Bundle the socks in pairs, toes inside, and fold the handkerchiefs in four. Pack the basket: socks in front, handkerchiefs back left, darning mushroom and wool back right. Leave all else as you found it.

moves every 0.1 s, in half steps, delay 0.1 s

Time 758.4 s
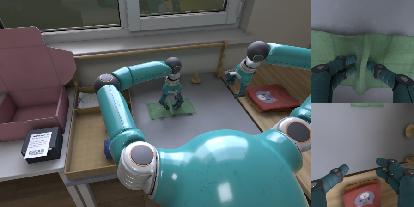C541 R582642435494595530482469593052t500465645i512534647m488534646e657597398 L515673443501600501402501481018t500517643i512482645m488482645e451613402

L498510500498500498500t500498500m500503500
Lt500498500i500503500
Lt500498500
L498510498500500500500t500498500i500502500m500502500
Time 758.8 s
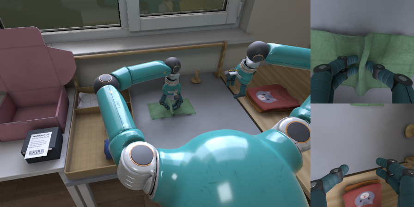C541 R582642435494595530482469593052t500465645i512534647m488534646e657597398 L515673443503600501402503481013t500515643i512485645m488485645e451613402

L498510498500500498500i500502500
Lm500502500
Lt500499500i500502500
hold
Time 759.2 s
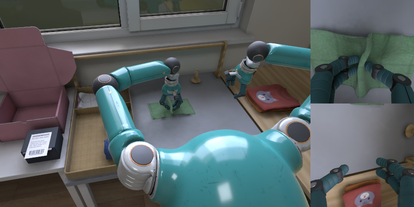C541 R582642436494595530482469593052t500465645i512534647m488534646e657597398 L515673443503600501402504481009t500513642i512487645m488486645e450613402

hold
Lm500501500
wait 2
Lt500495499i500504499m500504499
Lt500494499i500505499m500505499
L500508500
Lt500495499i500505499m500504499
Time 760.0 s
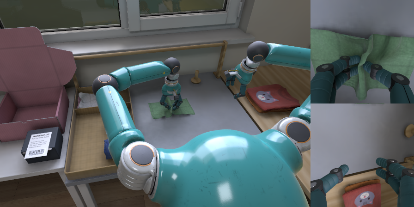C541 R582642436494595530482469593052t500465645i512534647m488534646e657597398 L515674443504600501402504481002t500509642i512489644m488490644e450613402

L498506500t500495499i500505499m500504499
Lm500504499
Li500505499m500505499
Lt500495498
Li500506499
Lm500506498
L498504500
L498494500t500494498
L498478500
